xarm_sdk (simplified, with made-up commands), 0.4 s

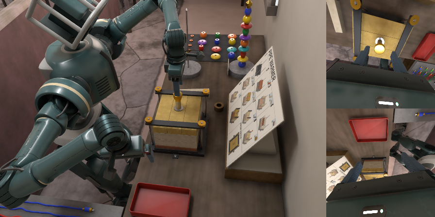R 319 -360 260, 2 31 -95, -98 -17 -8, 110. L 402 8 246, 0 0 -100, 0 -100 0, 60. Base. Camera 572 -861 955, -20 71 -68, 98 19 -9
right.set_servo_cartesian([318.8, -360.4, 259.9, -175.4, 17.7, -78.9])
right.set_gripper_position(850)
left.set_servo_cartesian([402.3, 8.1, 246.0, 179.7, -0.3, 0.1])
left.set_gripper_position(463)
base.move(0.0, 0.0, 0.0)

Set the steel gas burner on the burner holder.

right.set_servo_cartesian([325.5, -311.2, 247.0, -179.7, 17.2, -84.4])
left.set_servo_cartesian([402.3, 8.1, 246.2, 179.8, -0.2, 0.1])
base.move(-0.1, 0.1, 0.0)
